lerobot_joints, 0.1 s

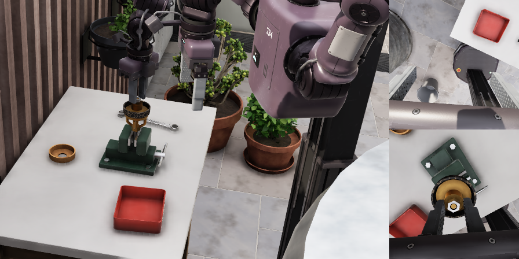R joints 120 37 -117 116 -72 17 36, 424 -142 1016, 0 0 -100, -76 -65 0, 27. L joints -3 144 30 111 -84 58 131, 383 280 1258, 0 0 -100, 0 -100 0, 110. Torso joints 759. Base. Camera 662 1371 1839, -22 -83 -51, -97 21 9
{"right_j1.pos": 119.8, "right_j2.pos": 36.9, "right_j3.pos": -117.2, "right_j4.pos": 116.5, "right_j5.pos": -71.9, "right_j6.pos": 17.2, "right_j7.pos": 36.1, "right_grip.pos": 25, "left_j1.pos": -3.0, "left_j2.pos": 144.0, "left_j3.pos": 30.5, "left_j4.pos": 111.0, "left_j5.pos": -84.1, "left_j6.pos": 57.5, "left_j7.pos": 131.5, "left_grip.pos": 100, "t1.pos": 759.1, "forward.pos": 0.0, "left.pos": 0.0, "turn_left.pos": 0.0}

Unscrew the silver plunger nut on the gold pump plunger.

{"right_j1.pos": 119.1, "right_j2.pos": 37.0, "right_j3.pos": -116.4, "right_j4.pos": 116.3, "right_j5.pos": -72.6, "right_j6.pos": 17.0, "right_j7.pos": 63.0, "right_grip.pos": 25, "left_j1.pos": -3.0, "left_j2.pos": 144.0, "left_j3.pos": 30.5, "left_j4.pos": 111.0, "left_j5.pos": -84.1, "left_j6.pos": 57.5, "left_j7.pos": 131.5, "left_grip.pos": 100, "t1.pos": 759.2, "forward.pos": 0.1, "left.pos": -0.3, "turn_left.pos": 0.0}
